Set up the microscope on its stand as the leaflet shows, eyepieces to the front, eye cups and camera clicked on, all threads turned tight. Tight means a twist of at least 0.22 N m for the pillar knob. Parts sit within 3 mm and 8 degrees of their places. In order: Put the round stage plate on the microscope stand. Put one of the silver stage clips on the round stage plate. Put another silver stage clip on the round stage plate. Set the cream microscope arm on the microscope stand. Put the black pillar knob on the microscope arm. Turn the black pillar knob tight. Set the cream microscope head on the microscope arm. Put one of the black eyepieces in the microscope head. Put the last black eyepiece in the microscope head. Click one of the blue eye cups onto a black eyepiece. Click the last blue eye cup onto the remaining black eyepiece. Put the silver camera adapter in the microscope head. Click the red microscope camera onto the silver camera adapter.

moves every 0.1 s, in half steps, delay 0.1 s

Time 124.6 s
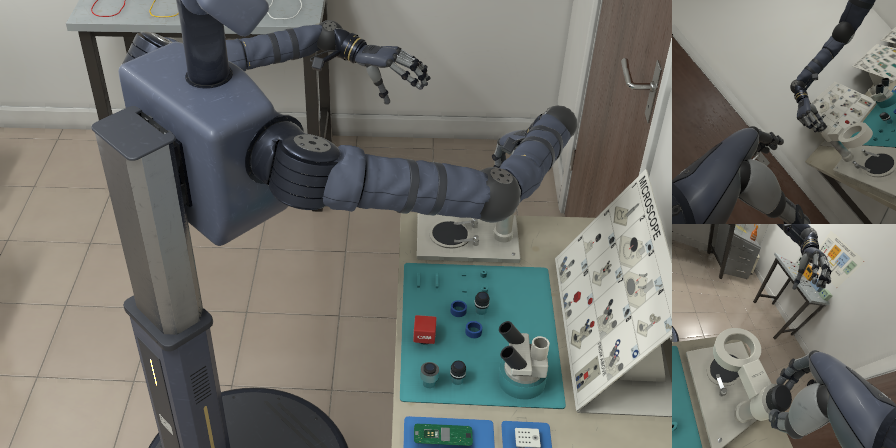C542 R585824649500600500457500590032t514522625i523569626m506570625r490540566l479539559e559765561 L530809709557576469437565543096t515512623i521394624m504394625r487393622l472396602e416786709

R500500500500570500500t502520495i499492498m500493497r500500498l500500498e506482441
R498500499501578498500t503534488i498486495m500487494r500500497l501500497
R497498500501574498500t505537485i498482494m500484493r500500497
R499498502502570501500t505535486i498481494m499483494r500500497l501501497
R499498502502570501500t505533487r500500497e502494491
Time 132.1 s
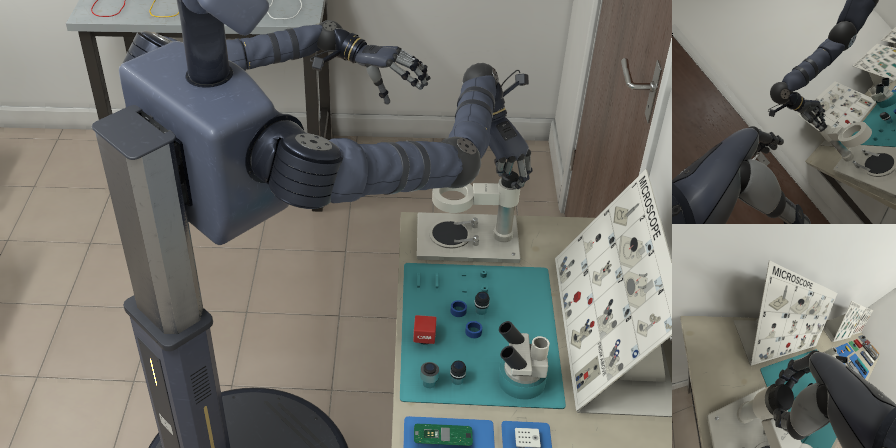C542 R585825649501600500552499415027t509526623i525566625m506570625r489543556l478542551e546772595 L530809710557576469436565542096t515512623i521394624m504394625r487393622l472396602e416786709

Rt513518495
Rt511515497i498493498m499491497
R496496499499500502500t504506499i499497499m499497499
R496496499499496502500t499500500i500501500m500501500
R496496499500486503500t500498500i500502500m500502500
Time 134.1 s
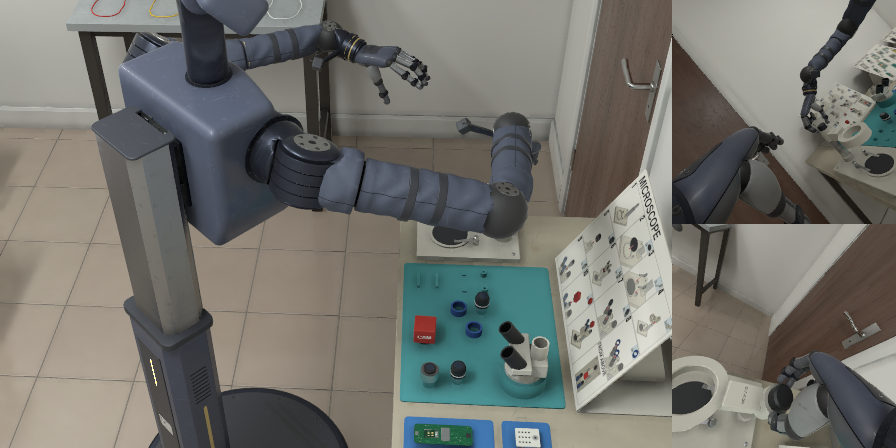C542 R584825649500600499532501595040t515519625i524574625m506575625r490541565l478540558e560762549 L530809709557576469437565543096t515512623i521394624m504394625r487393622l472396602e416786708

R502496501502430501500l500499501
R500500500500428500500
R502500501500420500500
R502500501500414500500
R499498502503436500500
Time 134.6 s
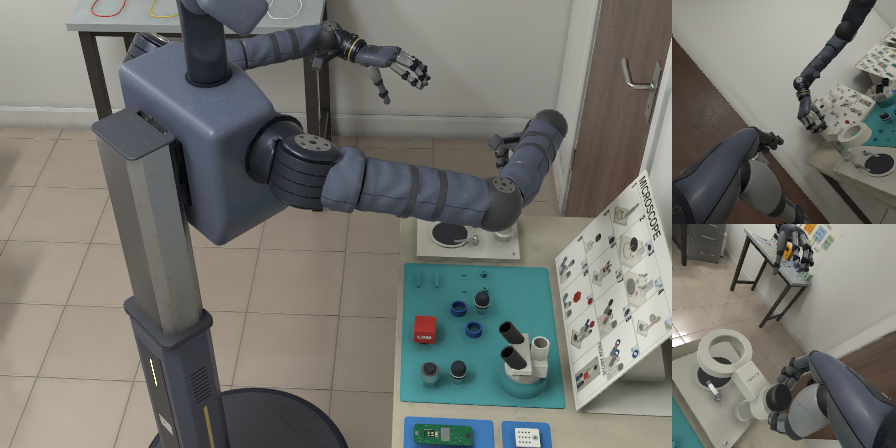C542 R585825649500600500458500591040t515519625i524574625m506575625r490540566l478539559e559766561 L530809709557576469437564543096t515512623i521394624m504394625r487393622l472396602e416786708

hold
R500500497498494499500
hold
R500500500500500500500
hold
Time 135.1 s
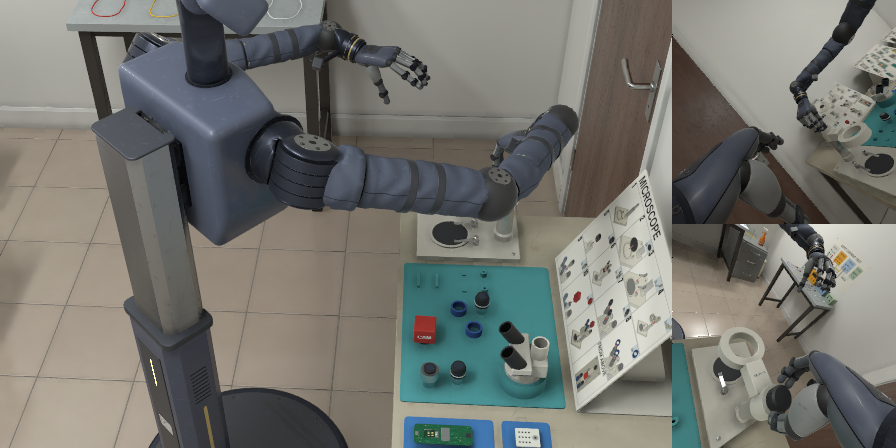C542 R584824649500600500447500585040t515519625i524574625m506575625r490540566l478539559e559766565 L530809709557576469437565543096t515512623i521394624m504394625r487393622l472396602e416786708

Rt500504500i500498500m500498500
R500500500500504500500t500506500i500495500m500495500
R501500498500508500500t500506500m500495500
R500500500500516500500t500500499i500495500m500495500
R499500502500524500500i500495500m500495500
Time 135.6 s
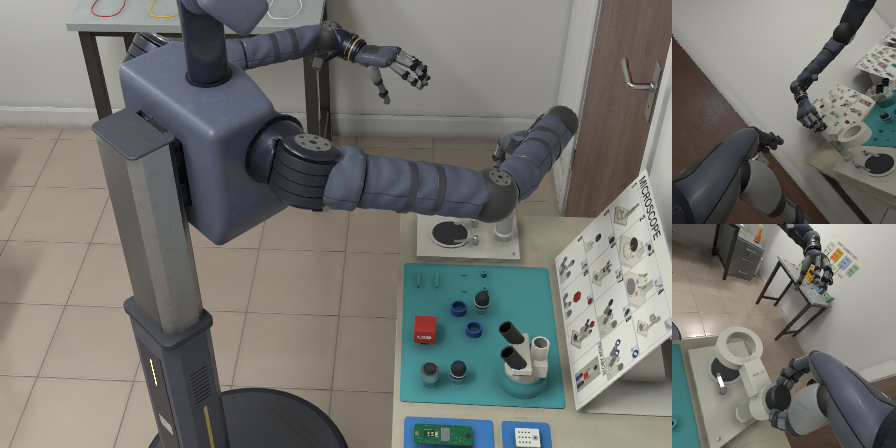C542 R585825649500600500451500587032t514522625i524570625m506570625r490540566l478539559e559766564 L530809709557576469437565543096t515512623i521394624m504394625r487393622l472396602e416786708

R498500499500540500500i500495500m500495500
R498500499500556500500i500499500m500495500
R500500497500566500500t502514498i499495499m500495498r500500499l501500499e507482449
R501498498500566500500t504530492i498487496m499488495r500500497l501501498
R501498498502546501500t506543483i497480492m499481490l501500497
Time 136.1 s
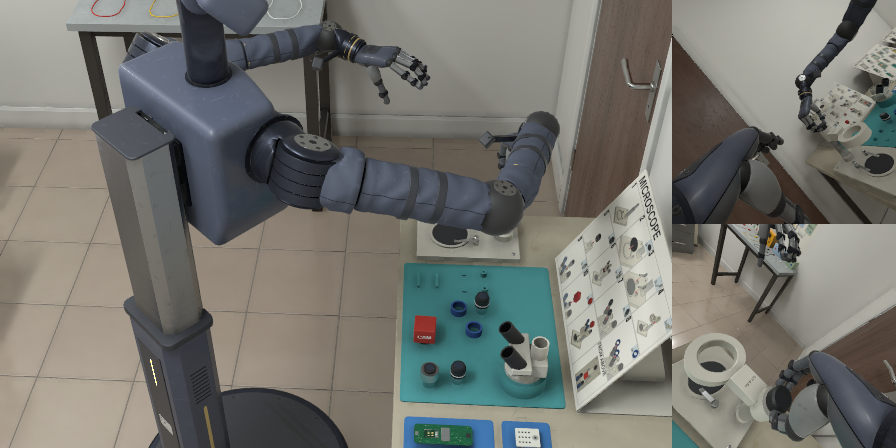C542 R584825649500600500499500600028t513523624i524566626m507567626r490540565l479539558e560764552 L530809709557576469437565543096t515512623i521394624m504394625r487393622l472396602e416786708

Ri497479492m499479490r500500497l501500497
Rt508542482i496478491m499477489r500500497l501500498
Ri496478492r500500497l501500498
Rt509542482r500500497l500500498
R500498500498508499500
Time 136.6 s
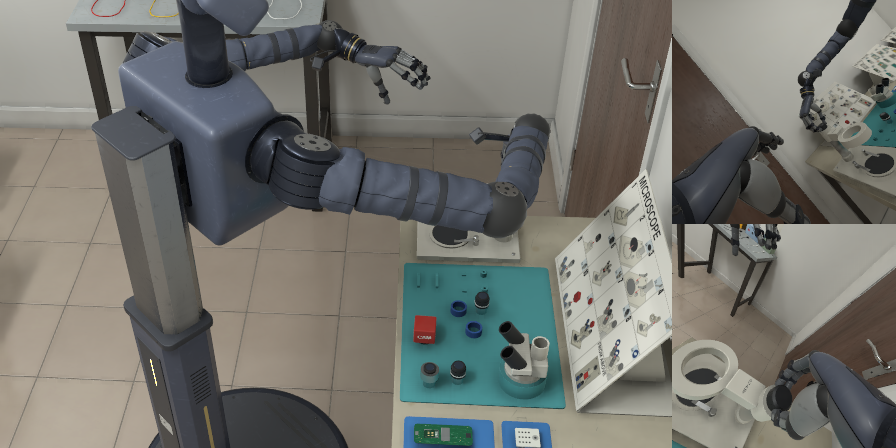C542 R585825649500600501508500600027t512524624i524565625m508566625r490540561l479539555e560763551 L530809709557576469437565543096t515512623i521394624m504394625r487393622l472396602e416786709

R500498500498516499500r500501497l500500498
R501498498500526500500
R501498498500536500500t511542481r500501498l500501498
R501498498500542500500
R501498498500542500500
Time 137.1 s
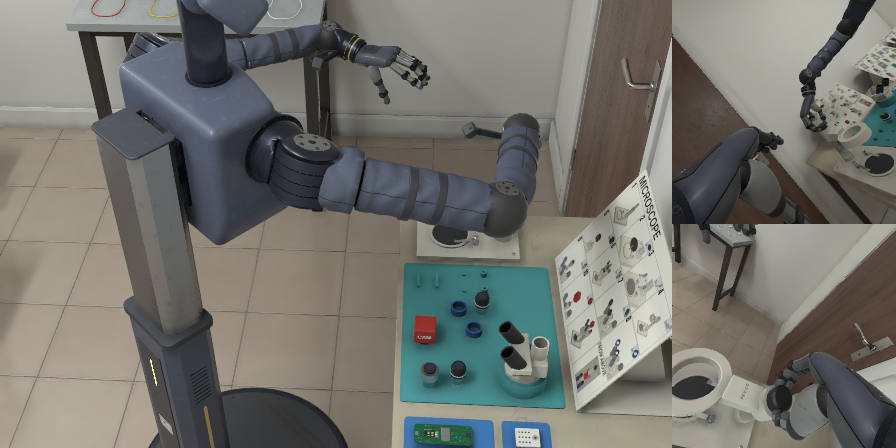C542 R585825649500600500532500595026t510524624i525564625m509566625r490541557l478540552e560762549 L530809709557576469437565543096t515512623i521394624m504394625r487393622l472396602e416786709

R500498500500542500500t513542481r500501499l500501499
R500498500500544500500
R501498498500544500500t515542481m495476488r500501499l500501499e501498511
R501498498500544500500
R501498498498544499500t518542481r499501499
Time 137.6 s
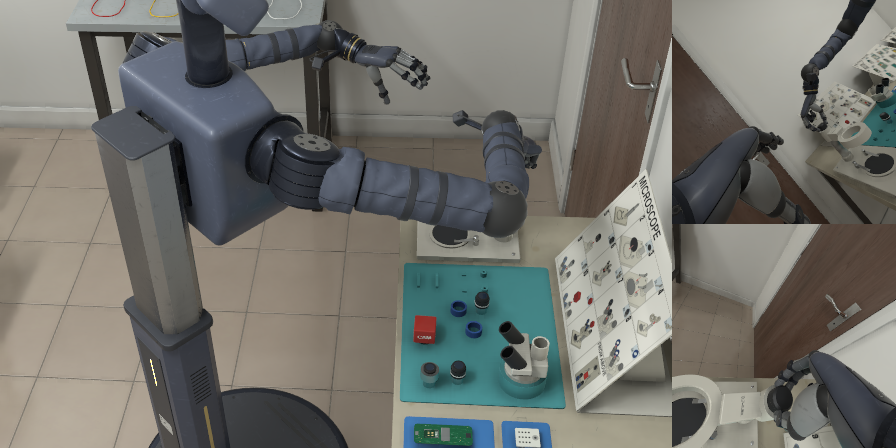C542 R585825649500600500562500578024t508525623i525564625m502564625r490542556l478541551e560763550 L530809709557576469437565543096t515512623i521394624m504394625r487393622l472396602e416786708

R500498500500544500500t518542481i495478491m506483492
R500498500500534500500
R499498502500524500500t519542481i495477490
R496498502500518500500
R495498503500516500500i494476490m501481491
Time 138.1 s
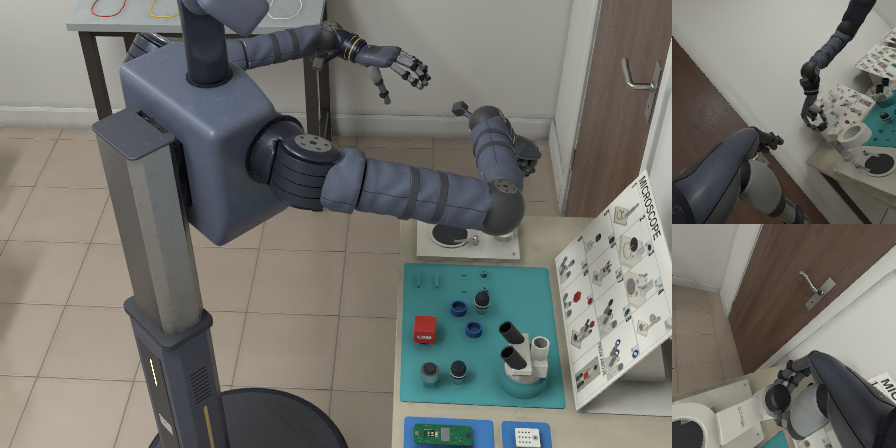C542 R585825648500600500583499556023t508526623i528564625m505564625r489543556l478541551e560765554 L530809709557576469437564543096t515512623i521394624m504394625r487393622l472396602e416786709

R495498503499516502500
R495498503499516502500t521542480i492476489m500480490
R495498503500524500500
R495498503500536500500
R495498503500534500500
